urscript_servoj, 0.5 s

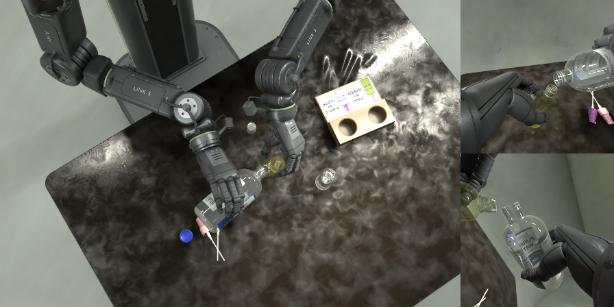R joints -4 13 -31 109 -68 -46 53, 515 -142 185, 71 -36 -60, 69 17 71, 54, tips 15 6 105, 17 72 105, 3 74 105, -11 74 102, -24 70 92. L joints 25 25 -60 106 -2 -57 95, 492 -13 135, 19 -55 -82, -97 -24 -6, 31, tips 13 -15 104, 20 -59 105, 5 -58 105, -9 -35 47, -18 -35 43. Torso joints 806. Base. Camera 662 -230 1287, -20 13 -97, 54 84 0
servoj([-0.0697, 0.2208, -0.5389, 1.9021, -1.1829, -0.7998, 0.9176]) # right
rq_move(83) # right
set_thumb([0.015, 0.006, 0.105]) # right
set_index([0.017, 0.072, 0.105]) # right
set_middle([0.003, 0.074, 0.105]) # right
set_ring([-0.011, 0.074, 0.102]) # right
set_little([-0.024, 0.070, 0.092]) # right
servoj([0.4311, 0.4353, -1.0397, 1.8437, -0.0400, -0.9970, 1.6608]) # left
rq_move(158) # left
set_thumb([0.013, -0.015, 0.104]) # left
set_index([0.020, -0.059, 0.105]) # left
set_middle([0.005, -0.058, 0.105]) # left
set_ring([-0.009, -0.035, 0.047]) # left
set_little([-0.018, -0.035, 0.043]) # left
set_torso([0.806])
set_base([0.000, 0.000, 0.0000])

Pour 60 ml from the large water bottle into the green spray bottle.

servoj([-0.0635, 0.2201, -0.5581, 1.9010, -1.2266, -0.8127, 0.8777]) # right
rq_move(129) # right
set_thumb([0.015, 0.040, 0.098]) # right
set_index([0.017, 0.054, 0.103]) # right
set_middle([0.004, 0.064, 0.104]) # right
set_ring([-0.010, 0.070, 0.102]) # right
set_little([-0.024, 0.069, 0.092]) # right
rq_move(205) # left
set_thumb([0.014, -0.034, 0.100]) # left
set_index([0.019, -0.050, 0.103]) # left
set_middle([0.005, -0.049, 0.102]) # left
set_ring([-0.009, -0.036, 0.047]) # left
set_base([0.000, 0.000, -0.0001])
